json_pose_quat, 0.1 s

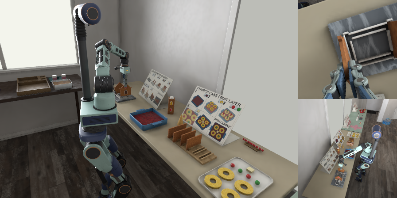R 255 575 155, 1 -1 -100, -26 97 -2, 7. Base. Camera -17 -1134 731, 27 88 -38, 96 -27 3
{"arm": {"position": [0.255, 0.575, 0.155], "rotation": [0.002, -0.129, 0.992, -0.008], "gripper": 0.007}, "base": [0.000, 0.000, 0.000]}

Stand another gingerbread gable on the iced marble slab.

{"arm": {"position": [0.252, 0.579, 0.149], "rotation": [0.004, -0.136, 0.991, -0.004], "gripper": 0.000}}
